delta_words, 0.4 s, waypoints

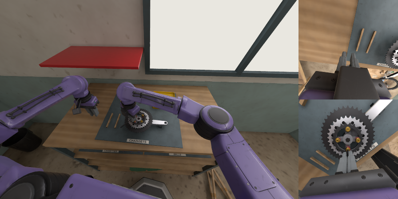R -97 491 322, 0 100 0, 77 0 -64, 5. L -320 474 348, 0 100 0, 100 0 -9, 16. Base. Head 13 46. Camera 597, 0 72 70, 100 0 0

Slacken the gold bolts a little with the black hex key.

R left 1 away 1 cw 8 open 18 L right 0 B500500500 E500500
